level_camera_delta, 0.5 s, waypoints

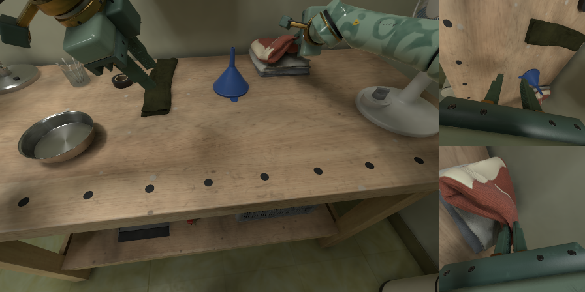R 247 246 645, 1 48 88, -2 -88 48, 7. L -124 172 310, 26 89 38, -10 -37 92, 34. Base. Head 0 50. Camera 1237, 0 77 64, 100 0 0

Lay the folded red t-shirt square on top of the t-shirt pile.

R480501500502503490493 L500500500 B500500500
